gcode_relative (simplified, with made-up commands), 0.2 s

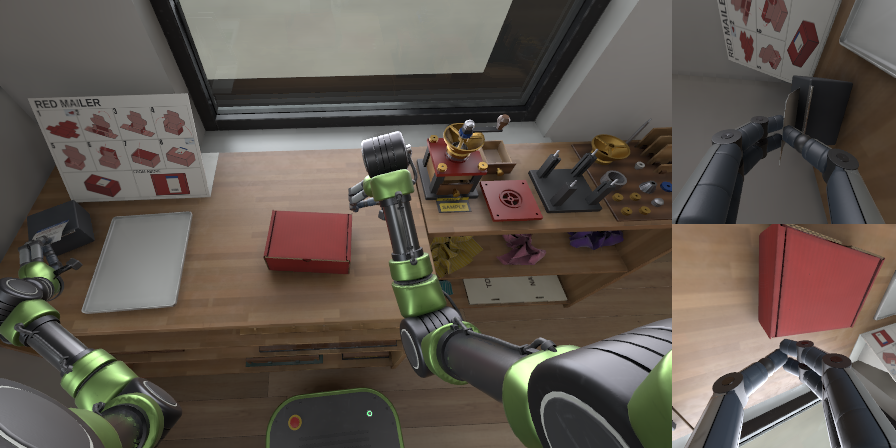R 579 -112 154, 23 41 -88, -7 91 41, 0, tips 0 -5 145, 12 4 146, -12 5 146. L 557 658 120, 90 39 -17, -16 -7 -98, 0, tips 0 5 144, 12 -7 146, -12 -7 146. Base. Camera 102 -6 819, 54 -6 -84, -10 -99 0

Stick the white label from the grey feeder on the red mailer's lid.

T1 G91 G1 X0.5 Y0.3 Z-0.2 A0.0 B0.0 C0.0 S0.4
T2 G91 G1 X-4.7 Y-28.7 Z14.1 A-0.2 B0.3 C-2.2 S0.3
